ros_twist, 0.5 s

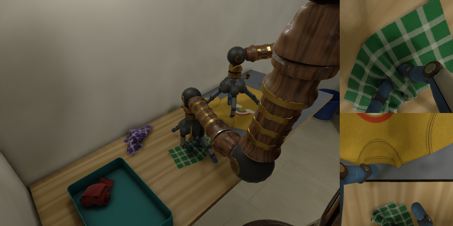R 536 -183 125, 1 0 -100, -70 71 -1, 90, tips 0 -55 179, 146 0 157, 0 55 179, -145 0 158. L 545 82 21, 0 0 -100, 1 100 0, 23, tips 0 20 179, 145 0 159, 0 -23 179, -146 0 158. Base. Camera -43 625 778, 67 -48 -57, -63 -78 -8

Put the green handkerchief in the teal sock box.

right_twist: {linear: {x: 0.000, y: 0.000, z: 0.000}, angular: {x: 0.00, y: 0.00, z: 0.00}}
right_gripper: {position: 0.090}
right_thumb: {thumb_x: 0.000, thumb_y: 0.000, thumb_z: 0.000}
right_index: {index_x: 0.000, index_y: 0.000, index_z: 0.000}
right_middle: {middle_x: 0.000, middle_y: 0.000, middle_z: 0.000}
right_ring: {ring_x: 0.000, ring_y: 0.000, ring_z: 0.000}
left_twist: {linear: {x: -0.001, y: 0.000, z: -0.001}, angular: {x: 0.00, y: 0.00, z: 0.00}}
left_gripper: {position: 0.002}
left_thumb: {thumb_x: 0.000, thumb_y: -0.019, thumb_z: -0.002}
left_index: {index_x: 0.000, index_y: 0.000, index_z: 0.000}
left_middle: {middle_x: 0.000, middle_y: 0.018, middle_z: -0.001}
left_ring: {ring_x: 0.000, ring_y: 0.000, ring_z: 0.000}
cmd_vel: {linear: {x: 0.000, y: 0.000}, angular: {z: 0.000}}
